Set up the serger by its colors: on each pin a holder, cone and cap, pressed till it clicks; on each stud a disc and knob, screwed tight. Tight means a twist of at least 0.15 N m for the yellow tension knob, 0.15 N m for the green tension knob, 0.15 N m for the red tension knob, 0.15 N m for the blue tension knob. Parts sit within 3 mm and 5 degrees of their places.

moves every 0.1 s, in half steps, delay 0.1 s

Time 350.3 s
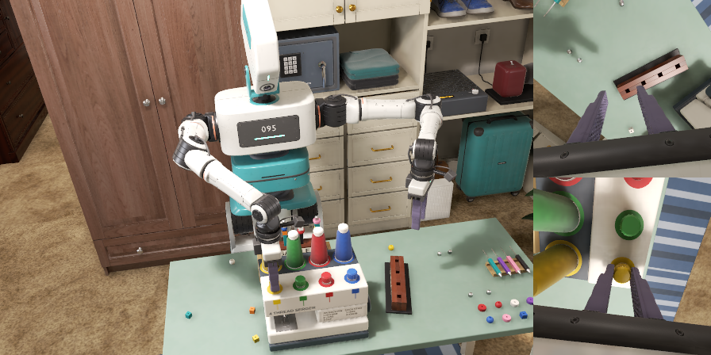C532 R486766520500600500496500400028e434680571 L602764576500600500451500413050e623700649

R498500501500454500500
R500500500500414500500
R500500500500396500500
R502500499500392500500
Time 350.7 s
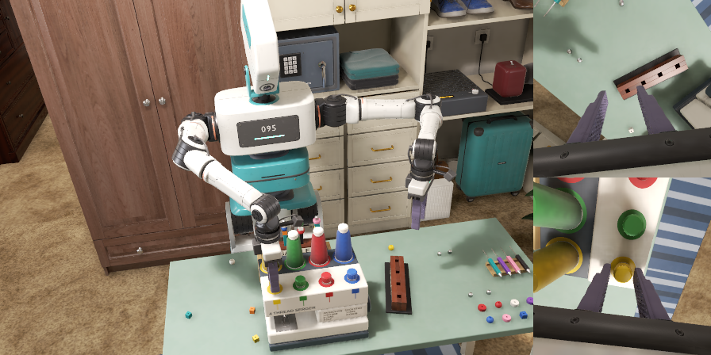C532 R486766520500600500524500403039e433682571 L602764576500600500451500413050e623700649

R500500500500390500500e497504499
R500500500500388500500
R500498500500388500500
R500500500500390500500
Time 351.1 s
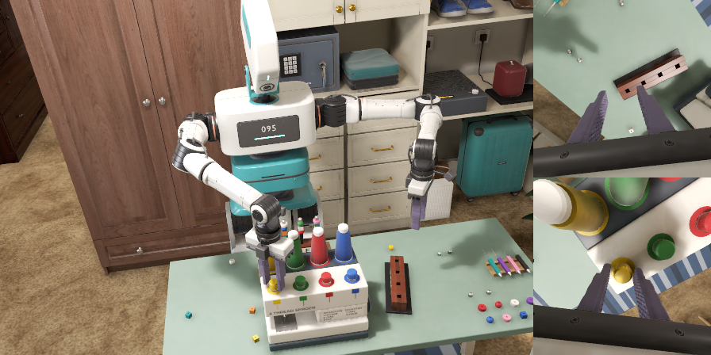C532 R486766520500600500592500461039e432684570 L602764576500600500451500413050e623700649

R499500498499390498500
R500502500500390500500
R500500500500390500500
R500500500500390500500
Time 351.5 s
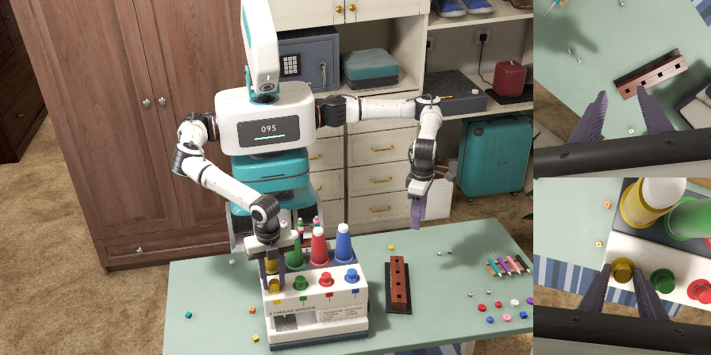C532 R486766520500600500591500542039e431687570 L602764576500600500451500413050e623700649

R500500500500390500500
R500500500500388500500
R500500500500388500500
R500500500500390500500
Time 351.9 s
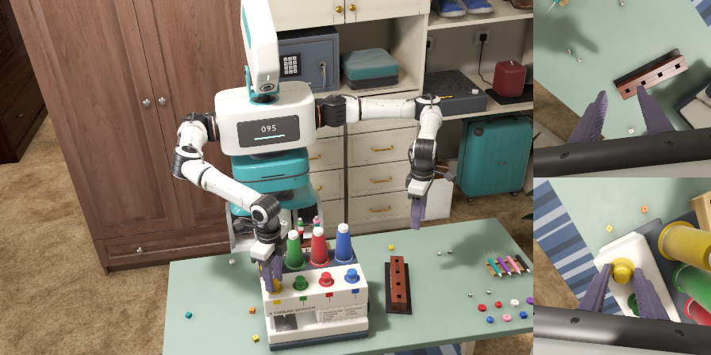C532 R486765520500600500539500592039e430688569 L602764576500600500451500413050e623700649

R500502500500390500500e500502500
R500500500500390500500
R500498500500390500500
R500500500500388500500
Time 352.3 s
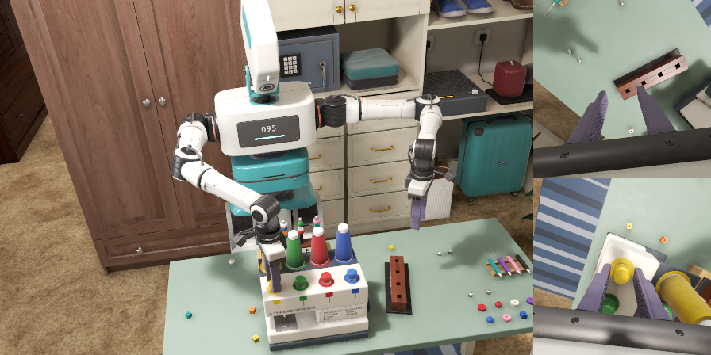C532 R486766520500600500459500591039e430689569 L602764576500600500451500413050e623700649

R500502500500392500481
R501500502500406500500
R500500500500424500500
R500500500500456500500
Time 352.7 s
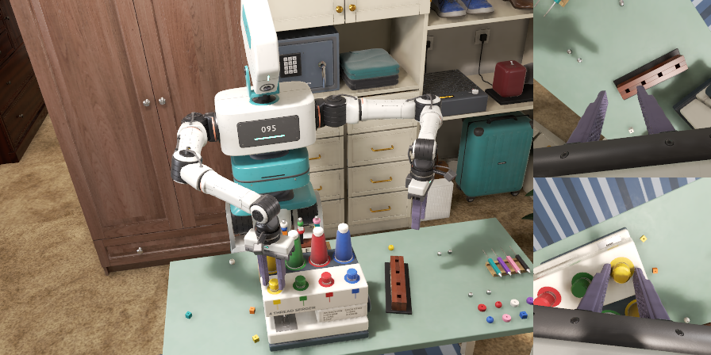C532 R486766520500600500406500535039e429691569 L602764576500600500451500413050e623700649

hold
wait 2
R498500501501500502500
hold
hold
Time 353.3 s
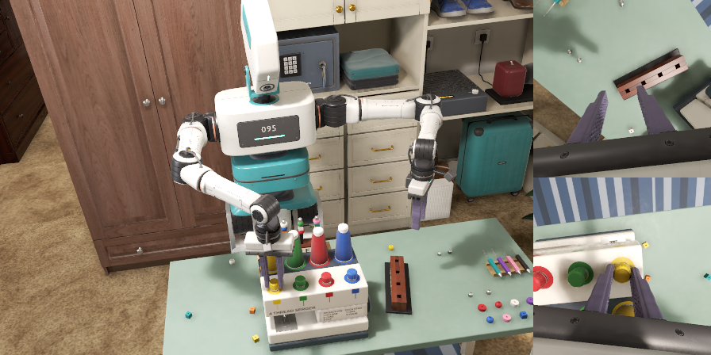C532 R486765520501600500401501516028e429691569 L602764576500600500451500413050e623700649

R498500501501530502500
R498500501501564502500
R498500501501588502500
R498500501501602502500e504490502
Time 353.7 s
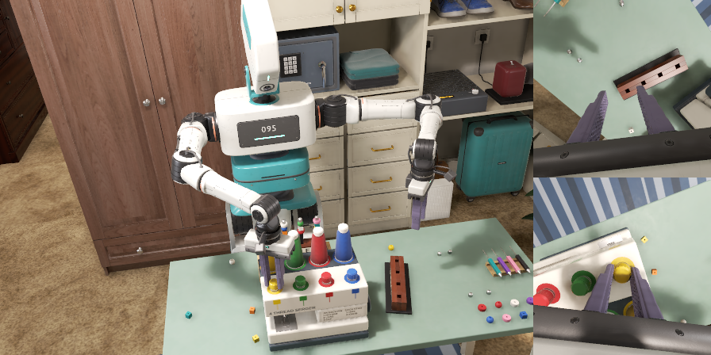C532 R486766520500600500411500546028e429691569 L602764576500600500451500413050e623700649

R498500501501610502500
R498500501501612502500
R498500501501612502500
R498500501500612500500
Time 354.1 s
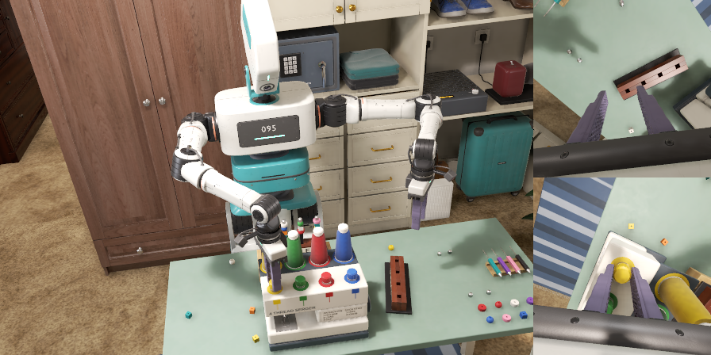C532 R486766520500600500483500599028e430689569 L602764576500600500451500413050e623700649

R498500501500612500500
R498500501502612499500e506486501
R498500501502610499500
R498500501500610500500
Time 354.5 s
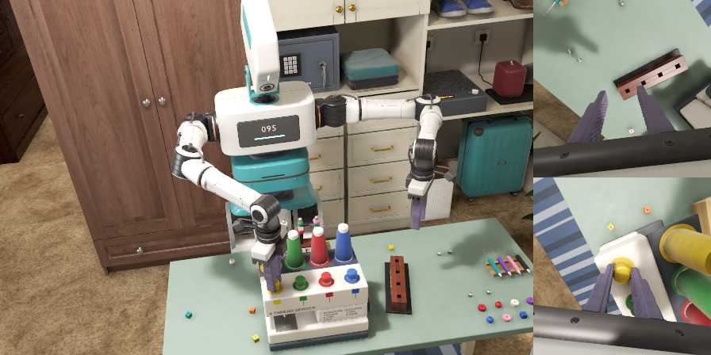C532 R486766520500600500553500585028e430688570 L602764576500600500451500413050e623700649

R498500501500612500500
R498500501500612500500
R498500501502612499500
R498500501502612499500
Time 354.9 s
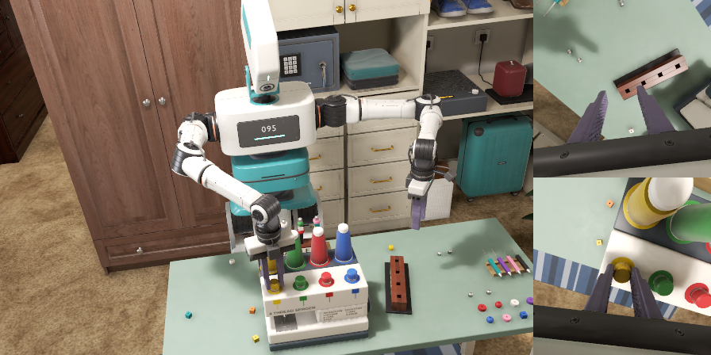C532 R486766520500600500598500518028e431686570 L602764576500600500451500413050e623700649

R498500501500612500500
R498500501500610500500
R498500501500610500500
R498500501500612500500
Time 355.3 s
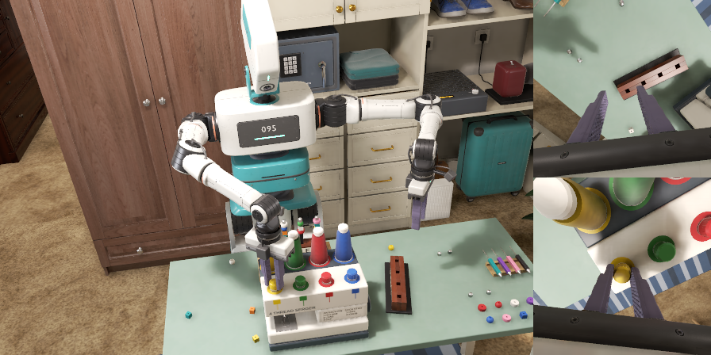C532 R486766520500600500573500431028e432683570 L602764576500600500451500413050e623700649

R498500501500612500500e509484504
R498500501500608500500
R498500501500596500500
R498500501500572500510
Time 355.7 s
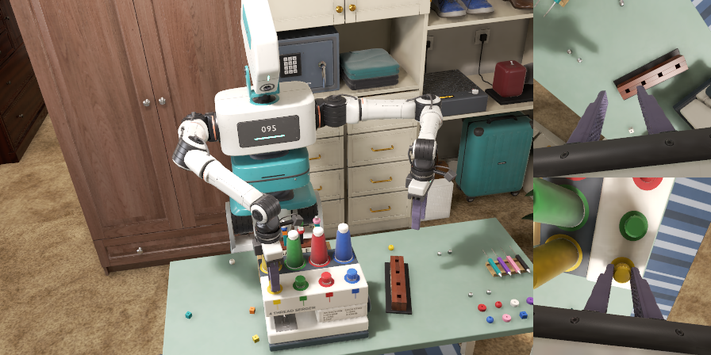C532 R486766520500600500503500400028e434681571 L602764576500600500451500413050e623700649

R498500501500514500500
R498500501500454500500
R500500500500416500500
R502500499500398500500
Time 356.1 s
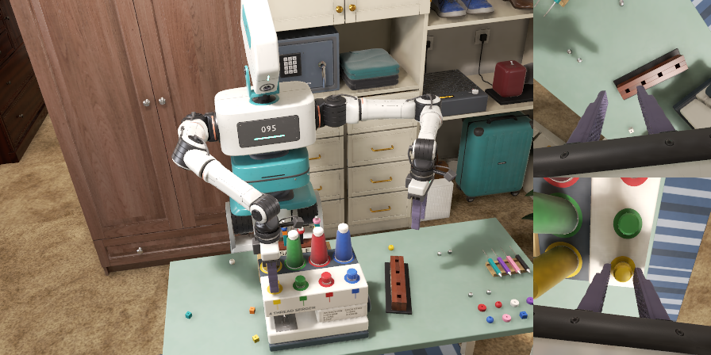C532 R485766520500600500524500403038e433681571 L602764576500600500451500413050e623700649

R502500499500390500500
R500500500500388500500
R500500500500390500500
R500500500500390500500
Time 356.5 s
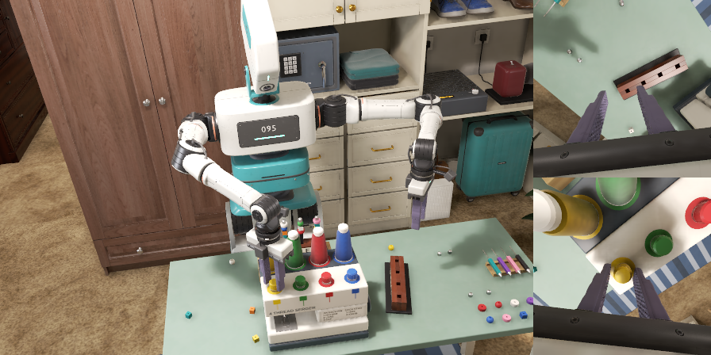C532 R486766520500600500582500443038e432684570 L602764576500600500451500413050e623700649

R500500500500390500500
R500500500500390500500e498500501
R500500500500390500500
R502500499500388500500
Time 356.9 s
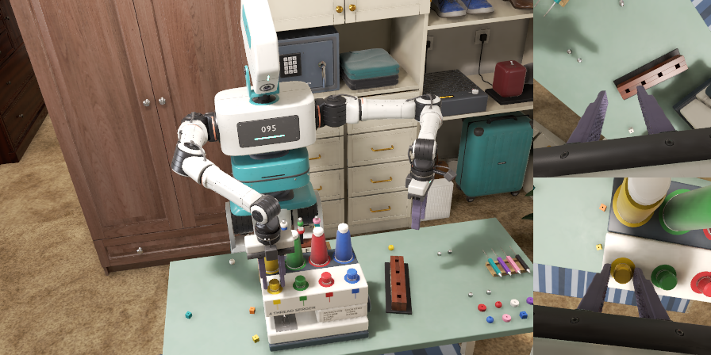C532 R486766520500600500598500522038e431685570 L602764576500600500451500413050e623700649

R500500500500388500500
R500500500499390498500
R500500500500390500500
R500500500500390500500
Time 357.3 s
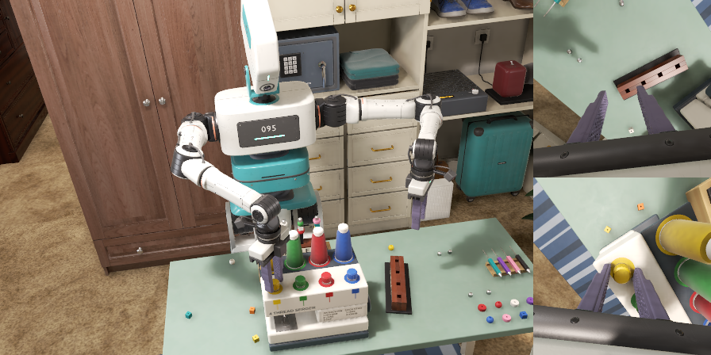C532 R486766520500600500549500587038e430687570 L602764576500600500451500413050e623700649

R500500500500390500500
R500500500500390500500
R500500500500388500500
R500500500500388500500
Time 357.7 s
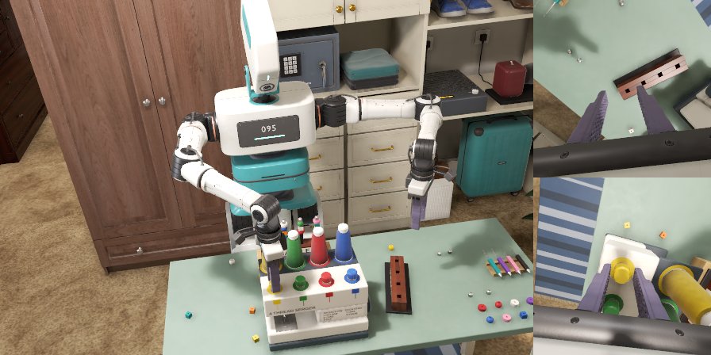C532 R486766520500600500468500595038e430689569 L602764576500600500451500413050e623700649

R500500500500390500500
R500502500500392500500
R500502500500406500500
R500500500500430500482
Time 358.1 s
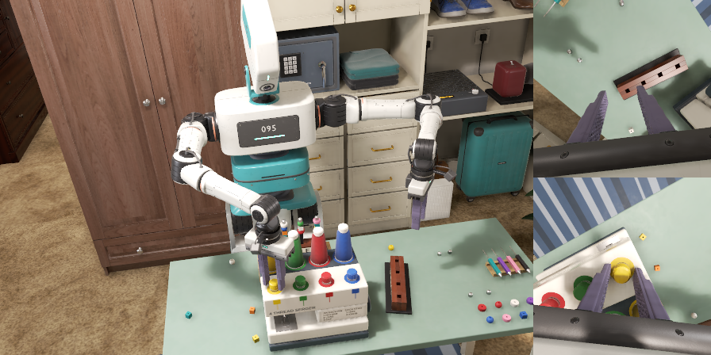C532 R486766520500600500409500542038e429691569 L602764576500600500451500413050e623700649

R500498500500486500500e503492501
R500500500501544502500
R500500500500584500500
R498500501500604500500
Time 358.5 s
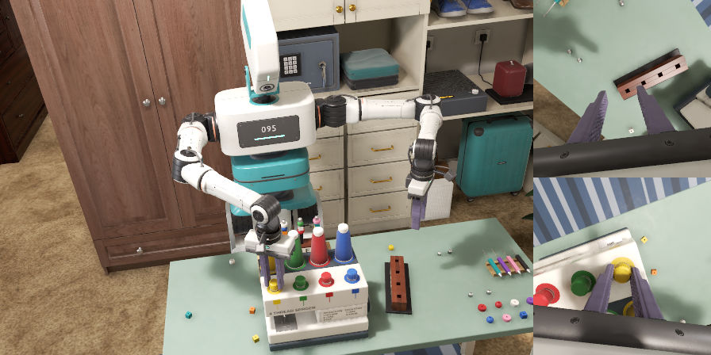C532 R486766520500600500411500545028e430691569 L602764576500600500451500413050e623700649

R498500501500610500500
R498500501501612502500
R498500501501612502500
R498500501500610500500
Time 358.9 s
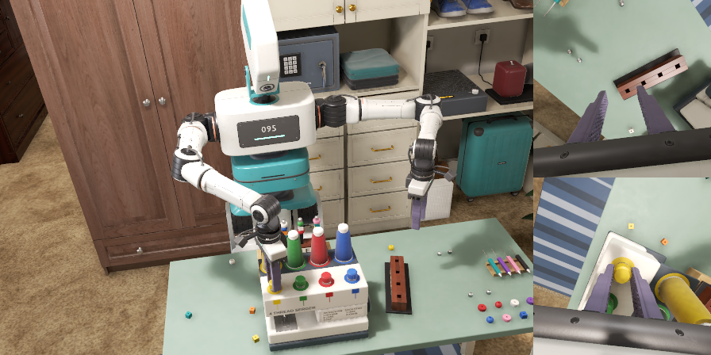C532 R486766520500600500473500596028e430690569 L602764576500600500451500413050e623700649

R498500501500610500500
R498500501500612500500
R498500501500612500500e504486502
R498500501500610500500
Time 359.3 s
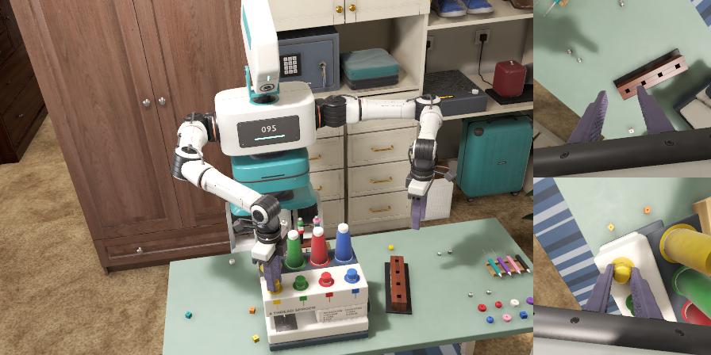C532 R486766520500600500562500579028e431688570 L602764576500600500451500413050e623700649

R498500501500610500500
R498500501500610500500
R498500501502610499500
R498500501502612499500
